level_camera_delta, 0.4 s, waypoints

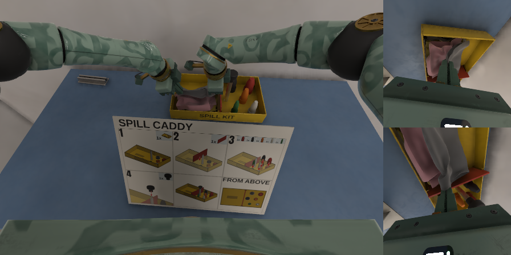R 95 471 470, 18 94 29, 6 -30 95, 3. L -46 478 477, 38 89 27, 7 -32 94, 3. Base. Head 0 57. Camera 595, 0 84 54, 100 0 0

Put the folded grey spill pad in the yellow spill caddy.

R499519486491500501502 L500520485491500501502
